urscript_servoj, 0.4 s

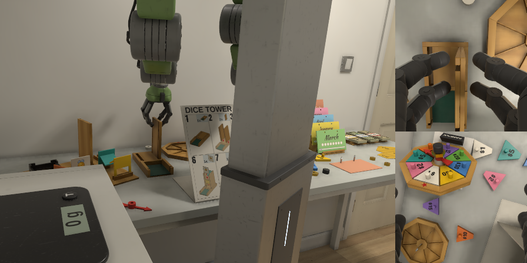R joints 74 -44 74 99 125 141 -117, 174 -531 314, 9 -33 -94, -97 18 -16, 126, tips 18 -74 147, 18 74 147, -18 74 147, -18 -74 147. L joints -48 7 47 43 143 102 -101, 461 -187 155, 22 -10 -97, -45 -89 -1, 23, tips 19 19 147, 18 -20 146, -18 -19 146, -18 18 146. Torso joints 847. Base. Camera -418 687 460, 59 -77 -26, -78 -62 6
servoj([1.2982, -0.7645, 1.2974, 1.7236, 2.1865, 2.4623, -2.0454]) # right
rq_move(0) # right
set_thumb([0.018, -0.074, 0.147]) # right
set_index([0.018, 0.074, 0.147]) # right
set_middle([-0.018, 0.074, 0.147]) # right
set_ring([-0.018, -0.074, 0.147]) # right
servoj([-0.8332, 0.1166, 0.8265, 0.7551, 2.4945, 1.7779, -1.7618]) # left
rq_move(209) # left
set_thumb([0.019, 0.019, 0.147]) # left
set_index([0.018, -0.020, 0.146]) # left
set_middle([-0.018, -0.019, 0.146]) # left
set_ring([-0.018, 0.018, 0.146]) # left
set_torso([0.847])
set_base([0.000, 0.000, 0.0000])

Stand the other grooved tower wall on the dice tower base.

servoj([1.2986, -0.7660, 1.2973, 1.7256, 2.1867, 2.4622, -2.0456]) # right
servoj([-0.8152, 0.0545, 0.9300, 0.8138, 2.4634, 1.8711, -1.8146]) # left
rq_move(200) # left
set_thumb([0.019, 0.022, 0.147]) # left
set_index([0.018, -0.022, 0.146]) # left
set_middle([-0.018, -0.021, 0.147]) # left
set_ring([-0.018, 0.021, 0.146]) # left
